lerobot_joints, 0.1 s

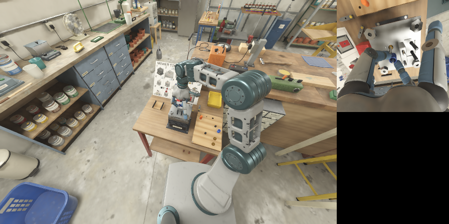R joints 35 -76 23 90 0 68 -72, 506 178 184, 0 0 -100, -41 91 0, 16, tips 0 -18 157, 109 0 150, 0 17 157, -97 0 156. Torso joints 578. Base. Camera 13 175 746, 60 10 -80, 16 -99 0
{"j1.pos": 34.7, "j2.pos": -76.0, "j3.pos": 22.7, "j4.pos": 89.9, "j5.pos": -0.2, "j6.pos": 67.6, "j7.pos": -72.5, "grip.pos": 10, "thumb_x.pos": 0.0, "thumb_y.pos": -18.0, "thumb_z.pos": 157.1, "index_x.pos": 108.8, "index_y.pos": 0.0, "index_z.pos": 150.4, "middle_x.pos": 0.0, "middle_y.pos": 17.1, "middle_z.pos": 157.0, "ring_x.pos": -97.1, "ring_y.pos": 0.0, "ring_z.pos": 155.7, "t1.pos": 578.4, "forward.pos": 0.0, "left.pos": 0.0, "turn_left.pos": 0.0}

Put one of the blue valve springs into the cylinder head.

{"j1.pos": 34.7, "j2.pos": -76.0, "j3.pos": 22.6, "j4.pos": 89.9, "j5.pos": -0.2, "j6.pos": 67.6, "j7.pos": -72.4, "grip.pos": 1, "thumb_x.pos": 0.0, "thumb_y.pos": -14.0, "thumb_z.pos": 155.1, "index_x.pos": 109.3, "index_y.pos": 0.0, "index_z.pos": 150.6, "middle_x.pos": 0.0, "middle_y.pos": 11.1, "middle_z.pos": 154.0, "ring_x.pos": -96.7, "ring_y.pos": 0.0, "ring_z.pos": 155.9, "t1.pos": 578.4, "forward.pos": 0.0, "left.pos": 0.0, "turn_left.pos": 0.0}
